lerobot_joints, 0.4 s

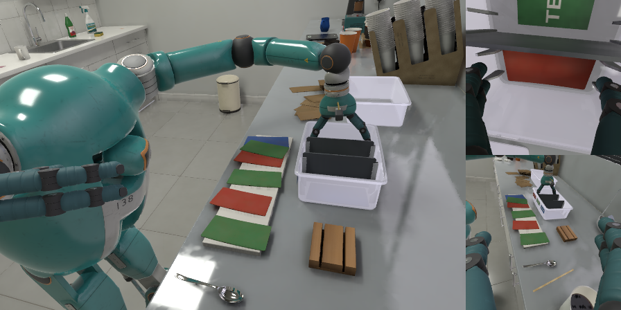R joints 26 59 57 130 127 -87 66, 309 -273 293, 41 87 -29, 91 -34 25, 126, tips 0 -75 146, 12 74 147, -12 74 147. L joints 95 66 -68 78 -91 86 -146, 608 302 46, 13 -1 -99, -99 -2 -13, 126, tips 0 75 145, 12 -75 146, -12 -76 146. Torso joints 439. Base. Camera 575 -499 482, -28 81 -51, 96 29 -8
{"right_j1.pos": 26.2, "right_j2.pos": 58.6, "right_j3.pos": 57.4, "right_j4.pos": 130.1, "right_j5.pos": 127.4, "right_j6.pos": -87.2, "right_j7.pos": 65.9, "right_grip.pos": 100, "right_thumb_x.pos": 0.0, "right_thumb_y.pos": -74.9, "right_thumb_z.pos": 145.6, "right_index_x.pos": 11.5, "right_index_y.pos": 73.6, "right_index_z.pos": 146.7, "right_middle_x.pos": -11.5, "right_middle_y.pos": 73.6, "right_middle_z.pos": 146.7, "left_j1.pos": 95.5, "left_j2.pos": 66.3, "left_j3.pos": -67.6, "left_j4.pos": 77.9, "left_j5.pos": -90.7, "left_j6.pos": 85.7, "left_j7.pos": -145.7, "left_grip.pos": 100, "left_thumb_x.pos": 0.0, "left_thumb_y.pos": 75.5, "left_thumb_z.pos": 144.9, "left_index_x.pos": 11.5, "left_index_y.pos": -75.0, "left_index_z.pos": 146.1, "left_middle_x.pos": -11.5, "left_middle_y.pos": -75.5, "left_middle_z.pos": 145.8, "t1.pos": 438.6, "forward.pos": 0.0, "left.pos": 0.0, "turn_left.pos": 0.0}

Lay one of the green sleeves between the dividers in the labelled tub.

{"right_j1.pos": 26.2, "right_j2.pos": 58.5, "right_j3.pos": 57.3, "right_j4.pos": 130.1, "right_j5.pos": 127.3, "right_j6.pos": -87.3, "right_j7.pos": 65.9, "right_grip.pos": 100, "right_thumb_x.pos": 0.0, "right_thumb_y.pos": -74.9, "right_thumb_z.pos": 145.6, "right_index_x.pos": 11.5, "right_index_y.pos": 73.6, "right_index_z.pos": 146.8, "right_middle_x.pos": -11.5, "right_middle_y.pos": 73.6, "right_middle_z.pos": 146.8, "left_j1.pos": 101.7, "left_j2.pos": 67.2, "left_j3.pos": -67.1, "left_j4.pos": 76.5, "left_j5.pos": -88.0, "left_j6.pos": 91.6, "left_j7.pos": -146.4, "left_grip.pos": 100, "left_thumb_x.pos": 0.0, "left_thumb_y.pos": 75.1, "left_thumb_z.pos": 145.0, "left_index_x.pos": 11.5, "left_index_y.pos": -74.4, "left_index_z.pos": 146.4, "left_middle_x.pos": -11.5, "left_middle_y.pos": -74.9, "left_middle_z.pos": 146.2, "t1.pos": 439.0, "forward.pos": 0.0, "left.pos": 0.0, "turn_left.pos": 0.0}
